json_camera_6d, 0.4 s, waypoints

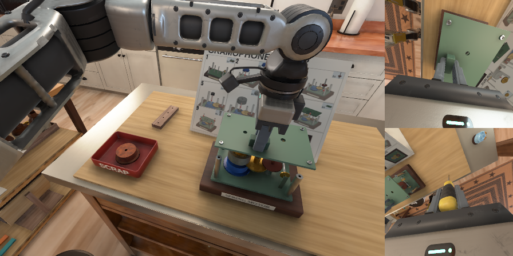R 461 5 198, 1 75 67, 84 35 -41, 29. L 142 28 381, 0 75 66, 30 -63 72, 18. Base. Head 18 41. Camera 460, 0 -75 -66
{"right": {"position": [0.461, 0.005, 0.198], "rotation": [0.541, -0.566, 0.622, 0.841, 0.351, -0.412], "gripper": 0.029}, "left": {"position": [0.142, 0.028, 0.381], "rotation": [-0.953, -0.203, 0.226, 0.304, -0.625, 0.719], "gripper": 0.018}, "base": [0.000, 0.000, 0.000], "head": [0.317, 0.715]}

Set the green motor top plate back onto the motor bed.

{"right": {"position": [0.460, 0.004, 0.196], "rotation": [0.541, -0.567, 0.621, 0.841, 0.351, -0.412], "gripper": 0.019}, "left": {"position": [0.142, 0.034, 0.385], "rotation": [-0.955, -0.193, 0.224, 0.295, -0.635, 0.713], "gripper": 0.000}, "base": [0.000, 0.000, 0.000], "head": [0.318, 0.715]}
